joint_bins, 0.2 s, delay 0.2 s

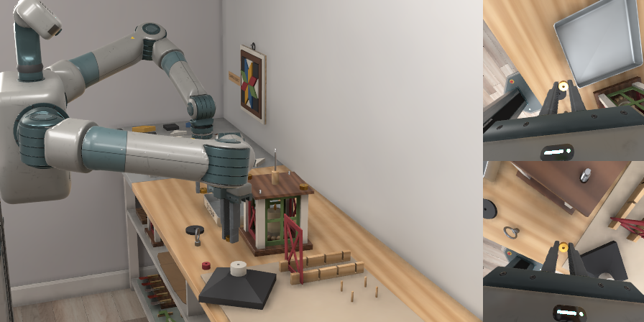R joints 87 32 -100 111 -97 80 -125, 542 -121 82, 0 0 -100, 42 -91 0, 23. L joints 110 35 -126 116 94 -61 152, 534 184 114, 0 0 -100, 97 -24 0, 22. Torso joints 734. Base. Camera 89 -1940 918, 25 92 -31, 97 -26 -1

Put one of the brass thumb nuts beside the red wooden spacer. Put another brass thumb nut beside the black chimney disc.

123 127 125 126 121 125 133 0 113 130 132 125 116 127 117 0 128 128 128 128
